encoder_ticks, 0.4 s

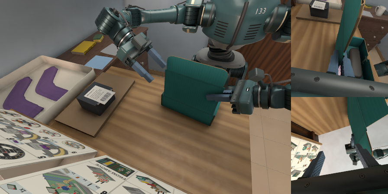R joints 96 57 -79 74 -45 78 -59, 547 -243 250, 15 79 -60, -98 19 0, 75. L joints 91 24 -93 73 -30 57 106, 510 -57 160, -20 -86 -47, -97 23 0, 7. Torso joints 364. Base. Camera 903 -121 526, -62 -29 -73, -37 93 -5
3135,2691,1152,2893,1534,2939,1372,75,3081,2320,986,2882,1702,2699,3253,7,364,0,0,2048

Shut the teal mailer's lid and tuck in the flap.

3195,2554,1123,2901,1446,2912,1531,75,3081,2320,986,2882,1702,2700,3253,0,364,0,0,2048
